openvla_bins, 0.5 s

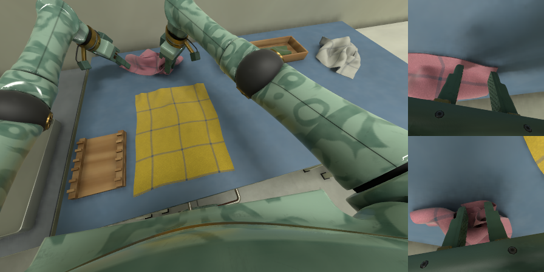R -139 -278 552, -38 28 88, -38 82 -43, 26. L -338 -301 566, 22 5 97, -88 -42 22, 38. Base. Camera 1239, 0 -47 -88

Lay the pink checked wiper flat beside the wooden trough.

127 129 130 128 128 128 60 129 128 131 126 128 128 87 128 128 128
